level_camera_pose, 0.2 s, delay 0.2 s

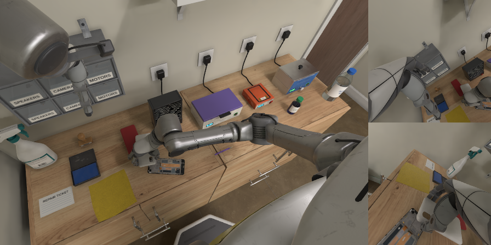R -143 817 346, 0 100 -1, -98 -1 -20, 66, tips 12 9 134, 26 91 135, 7 92 135, -11 47 60. L -218 357 321, 0 100 0, 43 0 -90, 104, tips 9 10 133, 25 -112 135, 6 -113 135, -11 -113 131. Camera 882, 2 84 55, 100 -2 0
R464704337500600499402499480066t500500500i500500500m500500500r500500500 L446589330500600500543500410104t500500500i500500500m500500500r500500500

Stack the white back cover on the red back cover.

R447707352498600500401498486052t500514499i499492500m499494499
